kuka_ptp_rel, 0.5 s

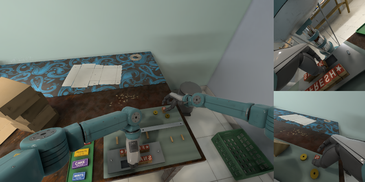R joints 53 47 -81 68 102 -14 9, 557 -261 811, 2 53 -85, 100 -3 0, 20, tips 15 23 124, 16 71 126, 6 44 74. L joints 57 -4 -89 58 91 -92 -118, 301 -26 797, -3 1 -100, 100 0 -3, 8, tips 16 -30 124, 16 -62 126, 7 -45 62. Torso joints 364. Base. Camera 129 -14 1421, 69 -12 -72, -18 -98 0

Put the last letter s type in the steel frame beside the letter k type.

R: PTP_REL {A1 -4.22, A2 -3.05, A3 5.61, A4 -5.05, A5 4.41, A6 -1.51, A7 -9.00}
R: GRIP(7.1)
R: SET_thumb({thumb_x -0.1, thumb_y 10.9, thumb_z -0.8})
R: SET_index({index_x -0.9, index_y -6.1, index_z 0.0})
L: PTP_REL {A1 0.01, A2 0.02, A3 -0.01, A4 0.06, A5 0.01, A6 0.01, A7 0.03}
L: GRIP(7.6)
L: SET_thumb({thumb_x -0.3, thumb_y 10.9, thumb_z 2.2})
L: SET_index({index_x -1.1, index_y -11.8, index_z 3.5})
